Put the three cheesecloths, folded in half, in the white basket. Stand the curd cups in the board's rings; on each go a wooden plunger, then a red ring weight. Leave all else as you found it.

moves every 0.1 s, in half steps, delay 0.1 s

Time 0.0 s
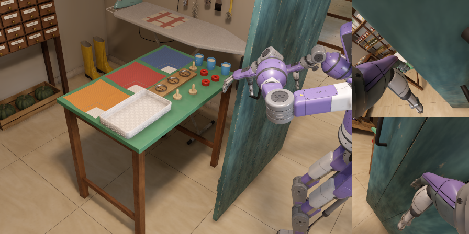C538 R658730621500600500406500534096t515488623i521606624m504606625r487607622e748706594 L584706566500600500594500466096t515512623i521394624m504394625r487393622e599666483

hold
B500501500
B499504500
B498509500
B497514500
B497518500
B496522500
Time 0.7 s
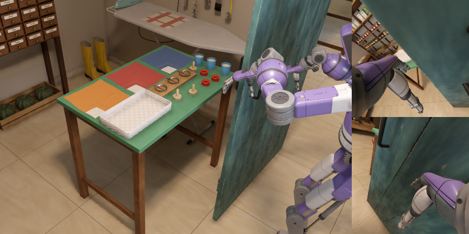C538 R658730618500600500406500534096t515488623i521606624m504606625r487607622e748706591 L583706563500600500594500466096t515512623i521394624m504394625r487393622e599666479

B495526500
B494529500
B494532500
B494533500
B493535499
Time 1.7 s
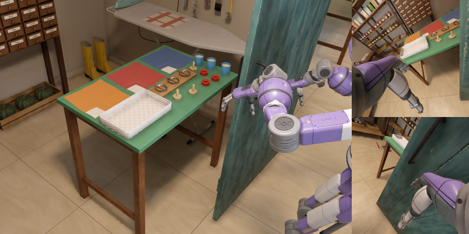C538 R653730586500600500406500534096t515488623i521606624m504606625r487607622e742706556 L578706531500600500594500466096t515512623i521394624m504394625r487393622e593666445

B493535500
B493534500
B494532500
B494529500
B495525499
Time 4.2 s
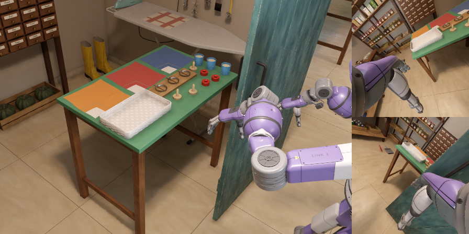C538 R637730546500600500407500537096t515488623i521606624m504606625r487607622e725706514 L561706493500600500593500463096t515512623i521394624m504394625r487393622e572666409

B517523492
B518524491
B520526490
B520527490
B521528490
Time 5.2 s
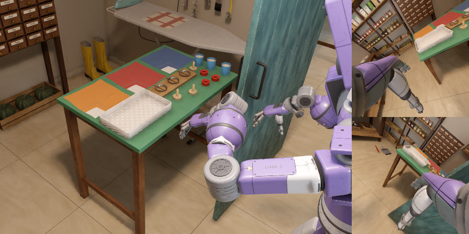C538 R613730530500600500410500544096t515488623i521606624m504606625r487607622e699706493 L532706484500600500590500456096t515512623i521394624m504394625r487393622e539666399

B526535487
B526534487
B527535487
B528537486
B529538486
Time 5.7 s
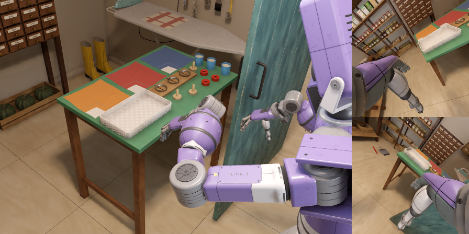C538 R597730521500600500413500549096t515488623i521606624m504606625r487607622e682706480 L515706479500600500587500452096t515512623i521394624m504394625r487393622e516666394

B529538486
B530539486
B530539485
B530539485
B530539485
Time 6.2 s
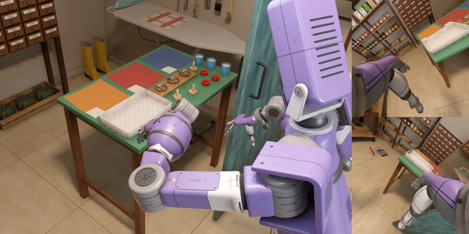C538 R578730512500600500415500553096t515488623i521606624m504606625r487607622e661706466 L494706474500600500585500447096t515512623i521394624m504394625r487393622e491666389

B531540485
B531541485
B530541485
B531541485
B532541484
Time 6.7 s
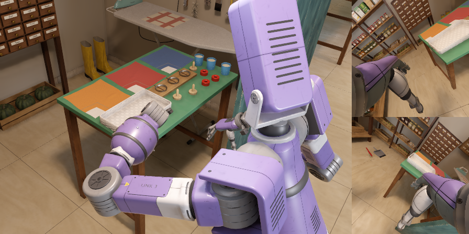C538 R558730504500600500419500558096t515488623i521606624m504606625r487607622e638706453 L472706471500600500582500442096t515512623i521394624m504394625r487393622e465666386

B532542484
B532542484
B532542485
B531541485
B531541485
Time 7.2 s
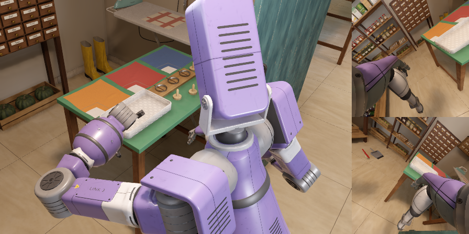C538 R538730496500600500422500563096t515488623i521606624m504606625r487607622e614706441 L449706468500600500578500438096t515512623i521394624m504394625r487393622e437666384

B531541485
B531541485
B531539485
B530539485
B530539485
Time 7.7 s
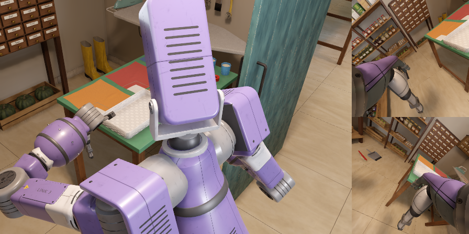C538 R517730490500600500426500567096t515488623i521606624m504606625r487607622e590706431 L427706467500600500574500433096t515512623i521394624m504394625r487393622e410666384

B529538486
B529538486
B529538486
B528538486
B528537486
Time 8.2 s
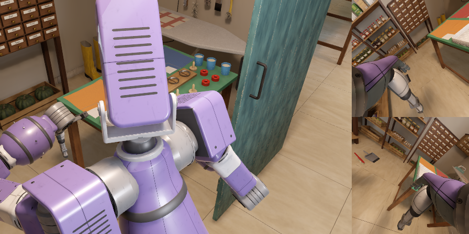C538 R497730486500600500429500571096t515488623i521606624m504606625r487607622e567706423 L406706468500600500571500429096t515512623i521394624m504394625r487393622e385666385

B527536487
B526534487
B525533488
B524532488
B524531488
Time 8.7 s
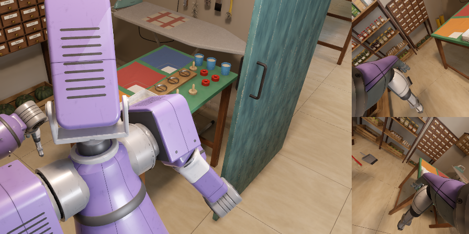C538 R478730482500600500433500574096t515488623i521606624m504606625r487607622e545706416 L386706469500600500567500426096t515512623i521394624m504394625r487393622e361666388

B523530489
B522529489
B521528490
B521527490
B519526491
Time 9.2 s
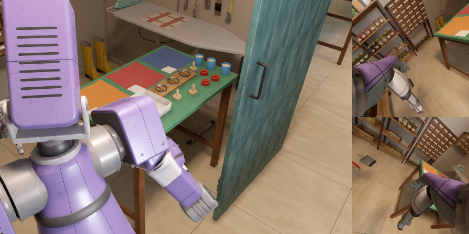C538 R463730480500600500436500577096t515488623i521606624m504606625r487607622e526706411 L370706471500600500564500423096t515512623i521394624m504394625r487393622e341666391

B519525491
B517523491
B517522491
B516520492
B515519493
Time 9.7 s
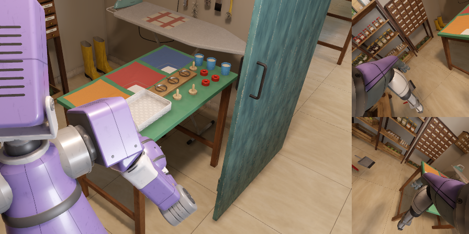C538 R450730479500600500439500579096t515488623i521606624m504606625r487607622e511706408 L357706473500600500561500421096t515512623i521394624m504394625r487393622e326666393

B513518494
B512517494
B511515494
B510513495
B509512496
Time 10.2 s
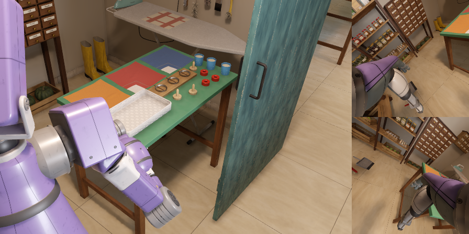C538 R440730478500600500441500581096t515488623i521606624m504606625r487607622e500706406 L348706474500600500559500420096t515512623i521394624m504394625r487393622e314666396

B508510496
B506509497
B505507497
B504506498
B503504498
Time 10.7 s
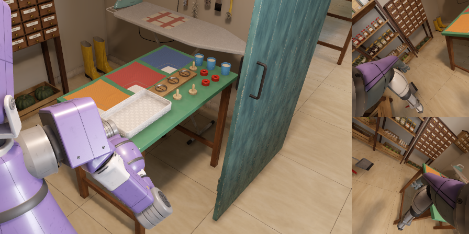C538 R435730478500600500442500581096t515488623i521606624m504606625r487607622e494706405 L342706475500600500558500419096t515512623i521394624m504394625r487393622e308666397

B502503499
hold
hold
hold
hold
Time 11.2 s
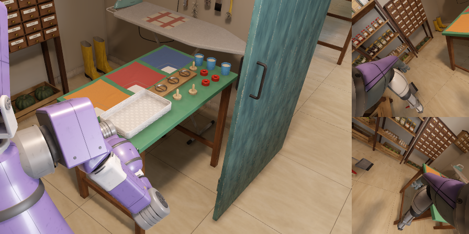C538 R434730478500600500442500582096t515488623i521606624m504606625r487607622e493706404 L341706475500600500558500419096t515512623i521394624m504394625r487393622e307666398

B503502498
B507504494
B512507489
B517509485
B522512482
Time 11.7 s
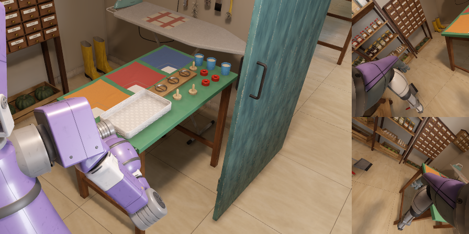C538 R433730479500600500444500583096t515488623i521606624m504606625r487607622e490706404 L340706479500600500556500417096t515512623i521394624m504394625r487393622e304666401

B527514478
B531516474
B536518470
B540521467
B543522464
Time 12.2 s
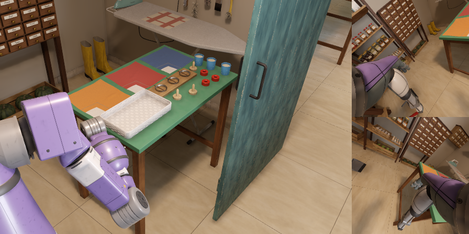C538 R426730485500600500452500588096t515488623i521606624m504606625r487607622e478706405 L334705494500600500548500412096t515512623i521394624m504394625r487393622e292666418

B547524460
B551526457
B554527456
B558529452
B560530450
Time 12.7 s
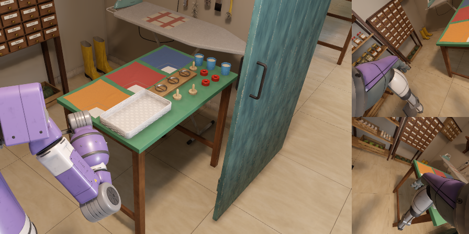C538 R417730497500600500466500594096t515488623i521606624m504606625r487607622e456706409 L327705519500600500534500406096t515512623i521394624m504394625r487393622e274666450

B562531448
B564531447
B564531447
B566532445
B566533444
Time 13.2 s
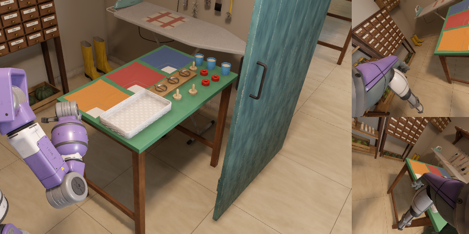C538 R408730513500600500485500599096t515488623i521606624m504606625r487607622e430706419 L324706552500600500515500401096t515512623i521394624m504394625r487393622e259666494

B567533444
B568534444
B567533445
B566532445
B566532445
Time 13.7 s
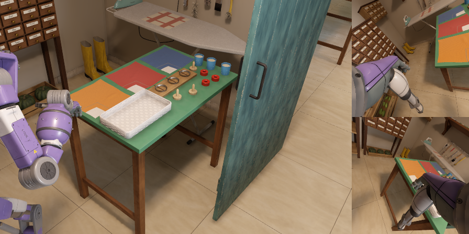C538 R402730532500600500506500600096t515488623i521606624m504606625r487607622e404706435 L328706588500600500494500400096t515512623i521394624m504394625r487393622e253666544

B565532446
B562531449
B560530450
B559529451
B555527454
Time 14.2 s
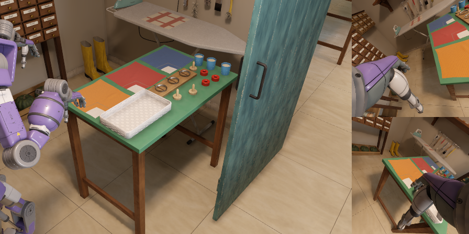C538 R401730549500600500526500597096t515488623i521606624m504606625r487607622e383706455 L339706619500600500475500403096t515512623i521394624m504394625r487393622e257666592

B553527456
B549525458
B545523462
B541521466
B537519469
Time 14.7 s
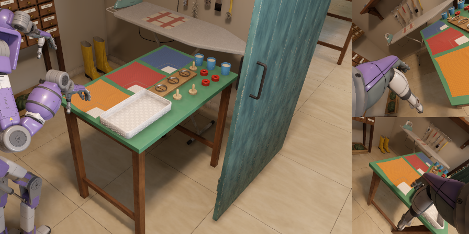C538 R402730563500600500539500592096t515488623i521606624m504606625r487607622e370706474 L351706640500600500461500408096t515512623i521394624m504394625r487393622e267666629

B533517472
B528515476
B524513480
B519510484
B514508488
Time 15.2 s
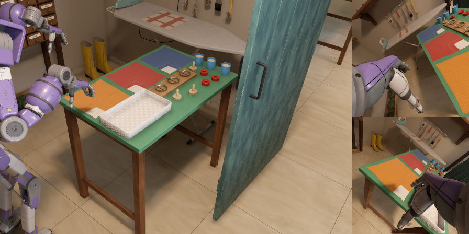C538 R404730572500600500548500588096t515488623i521606624m504606625r487607622e363706487 L361706654500600500452500412096t515512623i521394624m504394625r487393622e275666651

B509505492
B505503496
B502501498
B501502497
B503504494
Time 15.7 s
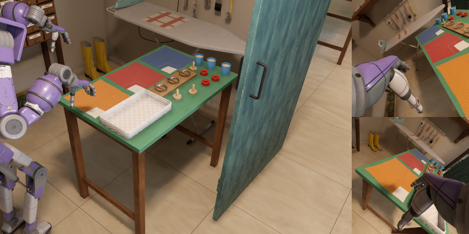C538 R404730574500600500550500586096t515488623i521606624m504606625r487607622e361706490 L364706657500600500450500414096t515512623i521394624m504394625r487393622e278666657

B505507491
B507509488
B508511485
B510512482
B512514480
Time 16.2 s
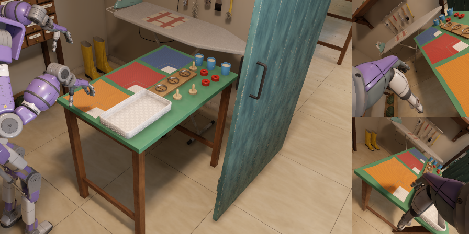C538 R403730575500600500554500584096t515488623i521606624m504606625r487607622e357706492 L365706659500600500447500415096t515512623i521394624m504394625r487393622e280666662

B513517476
B514518474
B516520472
B518521469
B519523466
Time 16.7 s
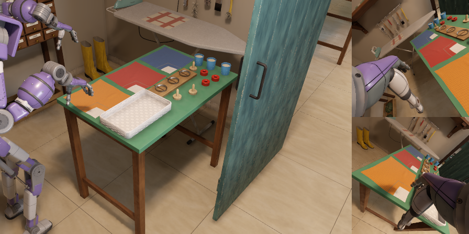C538 R400730576500600500562500579096t515488623i521606624m504606625r487607622e347706498 L372705664500600500438500421096t515512623i521394624m504394625r487393622e286666674

B520525464
B521526462
B523528459
B524529458
B525530457
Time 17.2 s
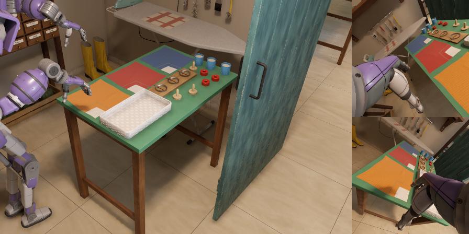C538 R397730579500600500572500569096t515488623i521606624m504606625r487607622e334706509 L381706670500600500428500431096t515512623i521394624m504394625r487393622e298666692

B526531454
B528533451
B528533451
B529535449
B530536447
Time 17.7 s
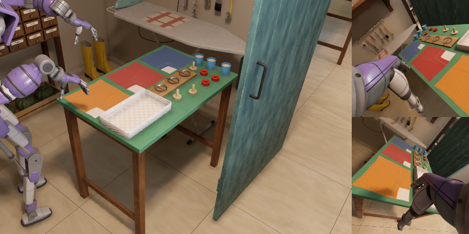C538 R394730583500600500582500557096t515488623i521606624m504606625r487607622e319706525 L392706676500600500418500443096t515512623i521394624m504394625r487393622e315666712

B532537445
B532537445
B532537445
B532538444
B532538444
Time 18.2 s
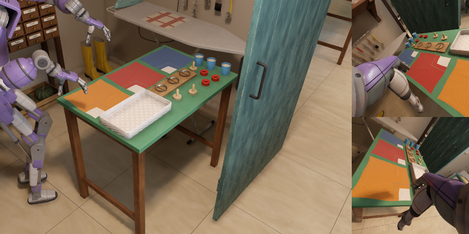C538 R391730588500600500592500539096t515488623i521606624m504606625r487607622e306706547 L408706680500600500408500461096t515512623i521394624m504394625r487393622e340666730

B533539442
B534540441
B534540441
B534540441
B534540441
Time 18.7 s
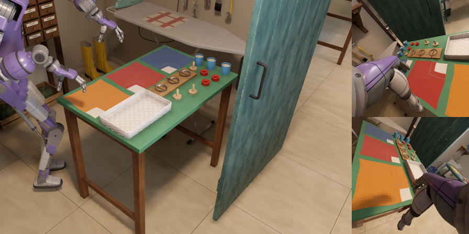C538 R388730596500600500599500516096t515488623i521606624m504606625r487607622e297706573 L427706680500600500401500484096t515512623i521394624m504394625r487393622e369666744

B534539442
B534540441
B533539443
B532538443
B532537444
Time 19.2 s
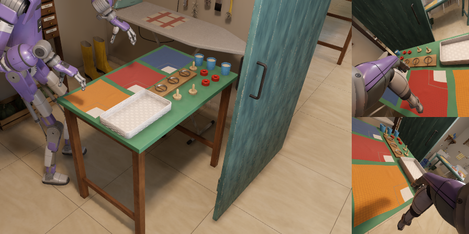C538 R388730602500600500600500496096t515488623i521606624m504606625r487607622e293706600 L442706677500600500400500504096t515512623i521394624m504394625r487393622e402666752

B532537445
B531536447
B530536448
B529535448
B528534450
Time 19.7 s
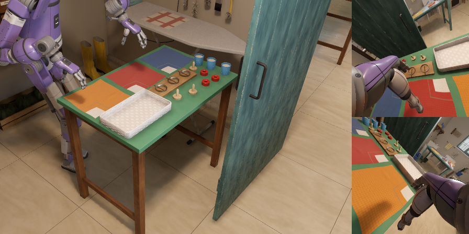C538 R389730609500600500597500474096t515488623i521606624m504606625r487607622e296706626 L458706670500600500403500526096t515512623i521394624m504394625r487393622e432666752

B527532453
B526531455
B525530456
B524529457
B523528460
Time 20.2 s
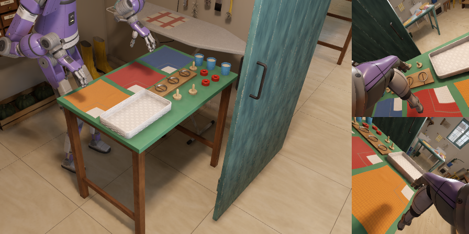C538 R390730613500600500591500459096t515488623i521606624m504606625r487607622e302706647 L469706663500600500409500541096t515512623i521394624m504394625r487393622e459666747

B521526462
B520524465
B519523467
B517522469
B516520471
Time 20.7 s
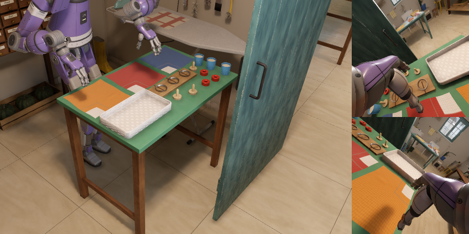C538 R392730617500600500584500446096t515488623i521606624m504606625r487607622e310706663 L477706655500600500416500554096t515512623i521394624m504394625r487393622e479666740

B514517475
B512515477
B511514480
B510513482
B508510486
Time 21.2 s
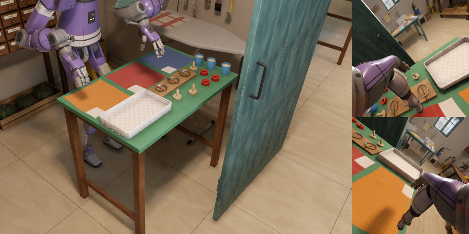C538 R393730619500600500579500439096t515488623i521606624m504606625r487607622e316706673 L481706650500600500420500561096t515512623i521394624m504394625r487393622e491666734

B506508489
B505506491
B503504494
hold
hold
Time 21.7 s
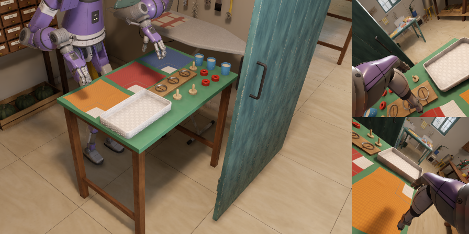C538 R395730621500600500577500436096t515488623i521606624m504606625r487607622e319706677 L483706647500600500423500564096t515512623i521394624m504394625r487393622e497666731

hold
hold
hold
R502502497t500501500i500499500m500499500r500499500 L488506499t500499500i500501500m500501500r500501500
R502502494t500506501i500494501m500493500r500493500 L474512498t500494501i500506501m500507500r500507500
